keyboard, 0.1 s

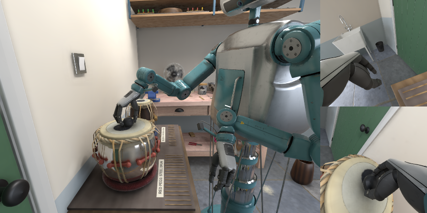R -150 246 645, -1 100 -1, -88 -1 -48, 42, tips 13 17 124, 21 74 125, 4 74 125. L 167 386 421, -34 94 -4, -11 0 99, 11, tips 15 -29 125, 15 -65 126, 6 -44 74. Base. Camera 526, -1 27 96, 100 3 0

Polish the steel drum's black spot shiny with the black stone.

R> a10 s17 x15 L> x1
